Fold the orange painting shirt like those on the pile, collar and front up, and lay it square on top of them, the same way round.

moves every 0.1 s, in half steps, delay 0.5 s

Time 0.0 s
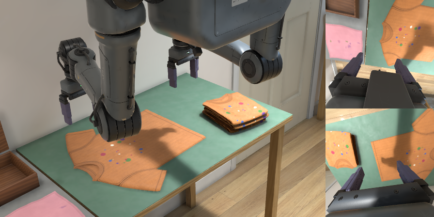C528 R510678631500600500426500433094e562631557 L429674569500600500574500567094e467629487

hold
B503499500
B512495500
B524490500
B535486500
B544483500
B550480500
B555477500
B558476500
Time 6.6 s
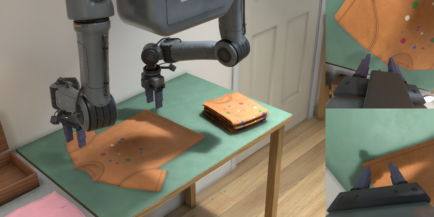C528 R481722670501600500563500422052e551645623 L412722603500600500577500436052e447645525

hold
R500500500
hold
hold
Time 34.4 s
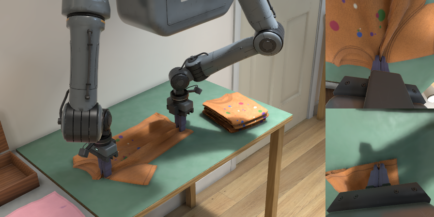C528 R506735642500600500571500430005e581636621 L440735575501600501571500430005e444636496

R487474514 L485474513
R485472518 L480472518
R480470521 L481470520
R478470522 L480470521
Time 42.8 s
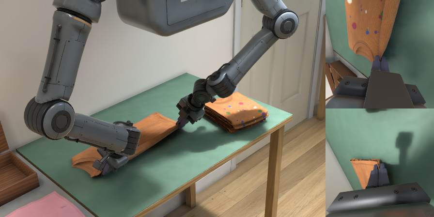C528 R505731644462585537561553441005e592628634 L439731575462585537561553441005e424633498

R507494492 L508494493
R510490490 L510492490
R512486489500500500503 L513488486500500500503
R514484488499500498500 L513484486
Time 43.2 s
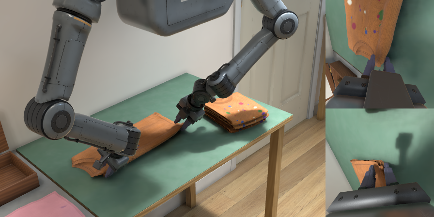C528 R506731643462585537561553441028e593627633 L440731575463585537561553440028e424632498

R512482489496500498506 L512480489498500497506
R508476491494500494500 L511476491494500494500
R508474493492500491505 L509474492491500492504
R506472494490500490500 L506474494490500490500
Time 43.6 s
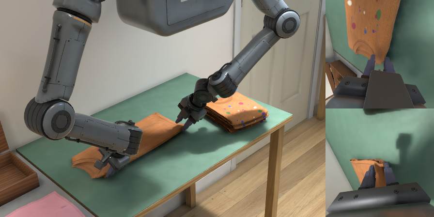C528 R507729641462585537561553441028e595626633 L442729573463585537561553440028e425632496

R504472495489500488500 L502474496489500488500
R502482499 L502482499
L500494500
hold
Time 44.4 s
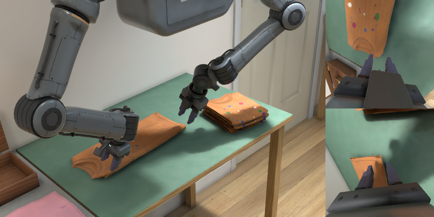C528 R511720638471591529565541436038e599621637 L445720570471591529565541436038e421628492

R500482500e501482497 L500482500e493482504
R500466500e501464497 L500466500e494464506
R500456500e500454500 L498454501e498456501
R500452500e503456501 L500450500e499456498
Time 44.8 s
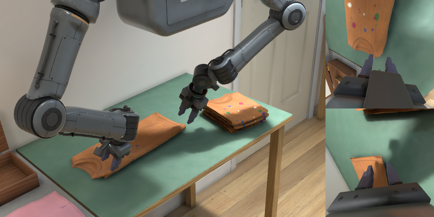C528 R511720638471591529565541436038e599621637 L445720569471591529565541436038e421628492

R502452499e503456501 L500452500e499458498
R500462500e500460500 L500462500e500460500
R500480500e496470498 L500480500e504468502
hold
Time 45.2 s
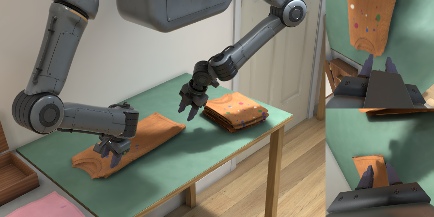C528 R511714638471591529565541436038e599615637 L445714570471591529565541436038e420622493

hold
hold
hold
R500498500
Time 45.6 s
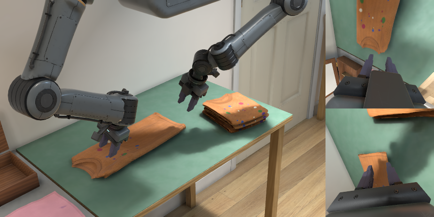C528 R511705638471591529565541436038e599606637 L445705569471591529565541436038e420613493

B499499503
B499495510
B498489521
B498483533
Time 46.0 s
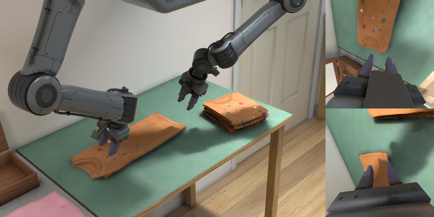C528 R511705638471591529565541436038e599606637 L445705569471591529565541436038e420613493

B498478544
B497473553
B496469561
R503500501499500498500 B497466567
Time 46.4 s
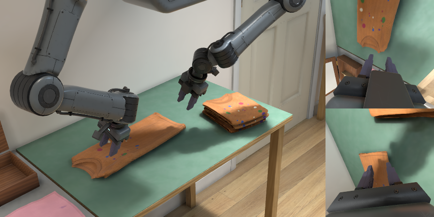C528 R510705639470591528567541439038e599606641 L447705569470591528567541438038e425613491

B497463572
B497461576
B496461577
B496462577
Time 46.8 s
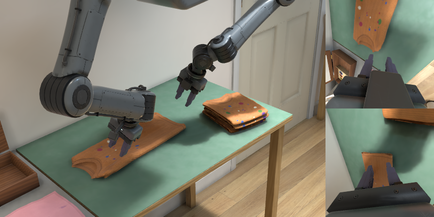C528 R508705647466591523576541450038e595606662 L457705567466591523576541450038e447613487

B497462575
B497464571
B497467565
B497470559
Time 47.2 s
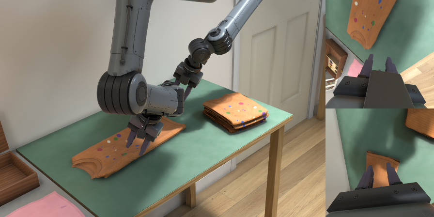C528 R504705657462591515586540468038e585606691 L471705567462591515585541468038e480613487

B497474551
B498479541
B498485531
B499491519
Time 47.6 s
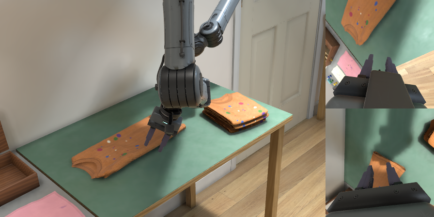C528 R497705665460591506591540488038e568606716 L485705570459591506590541488038e511613494

B499496508
hold
hold
hold
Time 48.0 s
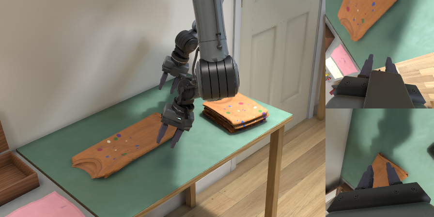C528 R492705669460591501591540499038e558606727 L492705574459591501591541499038e525613500

hold
R485500494501496497500 L501500506501496497500
R470502487502490492503 L502502515502490492503
R458502482501486490500 L500502521503486489500
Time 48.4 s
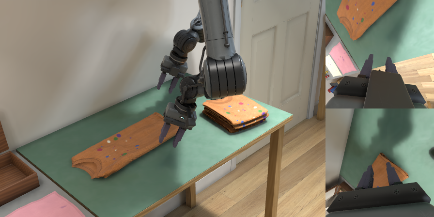C528 R491705669460591500591540501038e555606731 L493705574459591500591541501038e530613502

R454502480503486489505 L499502523503484489505
R454504475505484488500 L500504525503484489500
R452506472504482486500 L496506525505482488507
R451508470504480486500 L491508528504480486500
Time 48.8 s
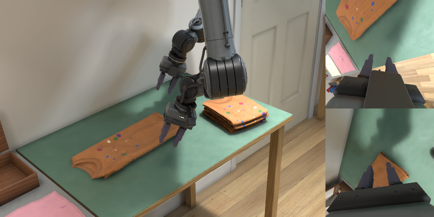C528 R488705668462593500592538505038e552608730 L494705576462592499592538504038e530614504

R450510468504480486504 L491510533505480484500
R451512466503480485500 L487512535505480484500
R454512464505478484503 L484512532506480485505
R456514463505478484500 L482514533506478485500
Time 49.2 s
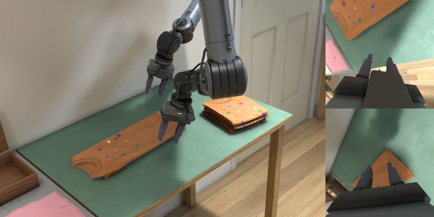C528 R478706663471596498594529517043e546613726 L493706581470595498594530517045e531617508

R455516461505478484500 L480516534505478484500
R460516461505478484500 L477516536505478484500
R460516463505478484504 L476516534505478484505
R463518463504478486500 L476516534506478485500
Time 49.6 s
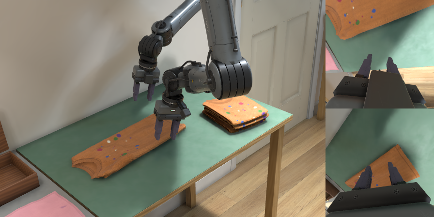C528 R467709656482598498593518533050e539622714 L490709588481598497593518533050e536621517

R465518462503478489503 L473518534505480488500
R469522465502480492500 L470522533502480495500
R473524465501480497500 L467524530500480500504
R480528465500482500500 L465526527500482500500
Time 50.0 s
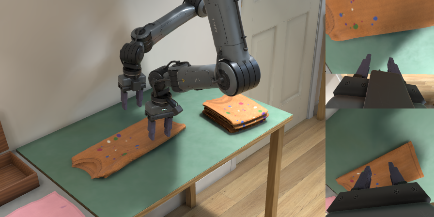C528 R458712647494600499587505549054e527628697 L485712596495600498587506549055e543625533

R486528467498484501503 L466528526500482500500
R488526470498486501500 L469526522500484500500
R489522476500488500500 L473522517500488500500
R494512485500492500500 L484512512
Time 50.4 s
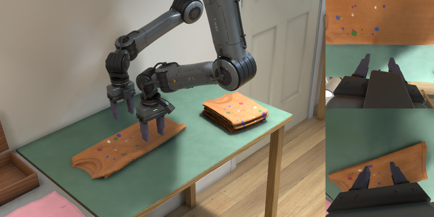C528 R451717639500600500578499562057e514629689 L479717603500600500579500562059e540629546

L495502503500498500500
R502500499
hold
hold
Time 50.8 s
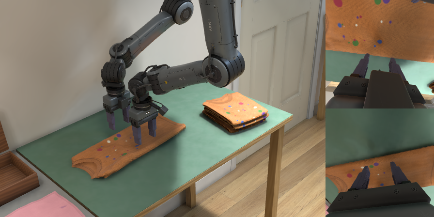C528 R448723633500600500571500570060e506628684 L472723608500600500571500571059e534630555

hold
R501508502 L500508500
R500516500 L500516500
R500522500 L500524500501500502500
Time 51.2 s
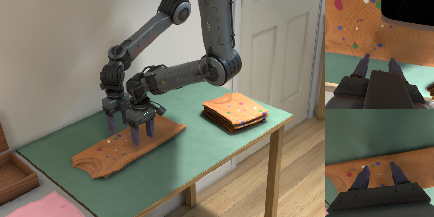C528 R448723632500600500570500571060e505628684 L471723608500600500570500571059e534630556

R500526500 L499528498
R500530500 L499530498
R499530498 L498528501
R500524500 L498524501
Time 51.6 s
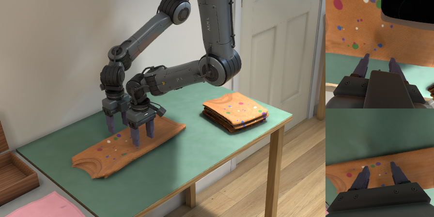C528 R448725632500600500570500571060e505627684 L472725608501600500570500571059e533630557

R501518502 L500518500
L502510499
hold
R500502500
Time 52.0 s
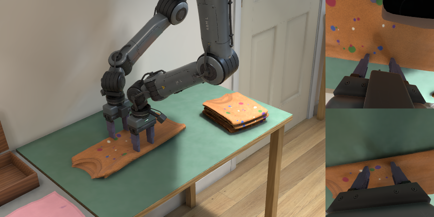C528 R447731632500600500570500571060e502627681 L471731608500600500570500571059e531630559

R500502500
hold
hold
hold
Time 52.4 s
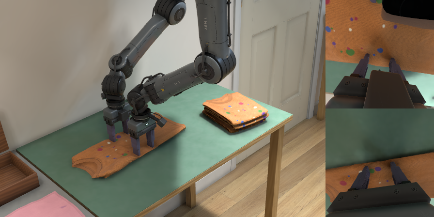C528 R447734632500600500570500571060e501626680 L471734608500600500570500571059e530630560

hold
R500502500 L500502500
R500504500 L500504500
R500504500
R500504500 L500504500
hold
L500504500
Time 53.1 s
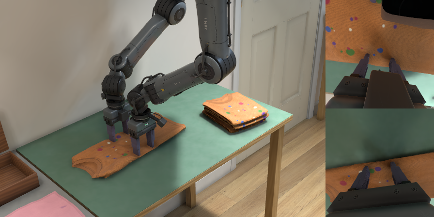C528 R447734632500600500570500571060e501626680 L471734608500600500570500571059e530630560

R500504500
hold
hold
R501504502 L500506500
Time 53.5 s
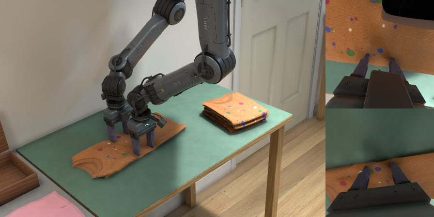C528 R447734632500600500570500571060e501626680 L471734608500600500570500571059e530630561

hold
hold
L502504499
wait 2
R501504502500502500495 L500504500500500500496
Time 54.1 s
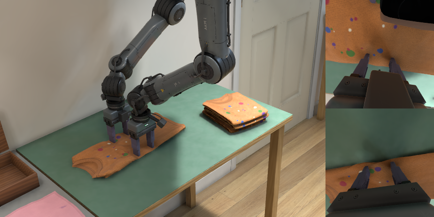C528 R447734632500600500570500571060e500626679 L471734608500600500570500571059e530630561

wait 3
R501506502
hold
R501504502500500500496 L503506501500500500496
hold
R504504502500500500496 L502504499500500500496
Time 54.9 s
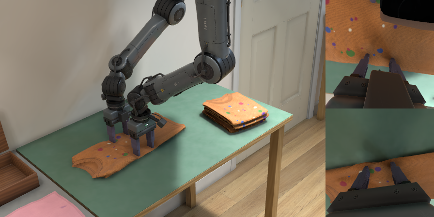C528 R447734632500600500570500571055e500626680 L471734608500600500570500571055e530630561

hold
R501506502502500499496 L502504499500500500496
hold
R503506501500500500496 L502506499500500500496
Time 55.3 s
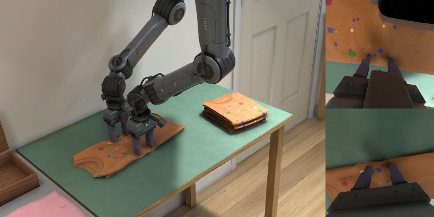C528 R447734632500600500570500571051e500626679 L471735608500600500570500571051e530630561

hold
R504504502500500500495 L502504499500500500495
hold
R504506502500500500496 L503504501500500500496
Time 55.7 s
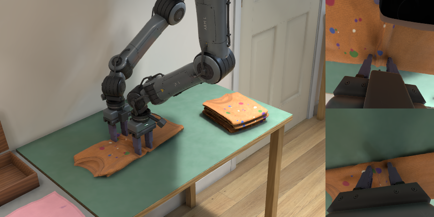C528 R447735632500600500570500571043e500626679 L471734608500600500570500571044e530630561

hold
R504506502502500499496 L502506499500500500496
hold
R504506502500500500495 L503504498500500500495
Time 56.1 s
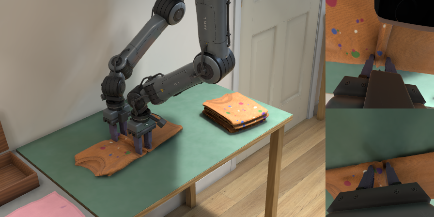C528 R447734631500600500570500571035e500626679 L471734608500600500570500571035e530630561

hold
R504506502500500500496 L503506498500500500496
hold
R504506502502500499496 L502506499500500500496
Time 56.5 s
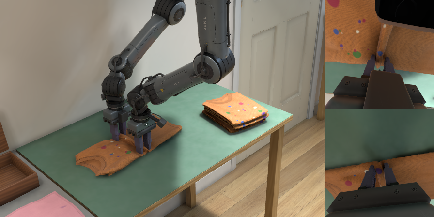C528 R447734631500600500570500571028e500626679 L471734608500600500570500571028e530630561

hold
R504506502500500500492 L503506498500500500492
R504506502500500500492 L503506498500500500492
R504506502500500500495 L503506498500500500495
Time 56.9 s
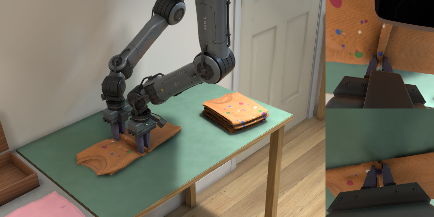C528 R447734631499600500570501571020e500626680 L471734608499600500570500571019e530630561

L503506498500500500495
hold
L503504498
hold
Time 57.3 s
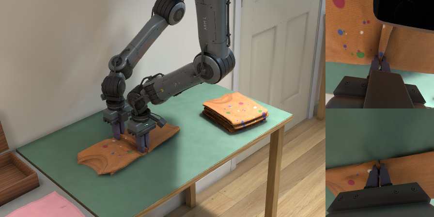C528 R447734631499600500570501571009e500626679 L471734608499600500570500571009e530630561

L503506498
hold
hold
hold
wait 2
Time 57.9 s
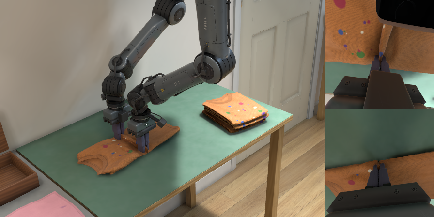C528 R447734631499600500570501571007e501626680 L471734608499600500570500571008e530630560

hold
Le492502493
Le481504474
Le470504464
L503506498e466502464
R502508503 Le462500466
Le462500469
Le459500473
Le456498474
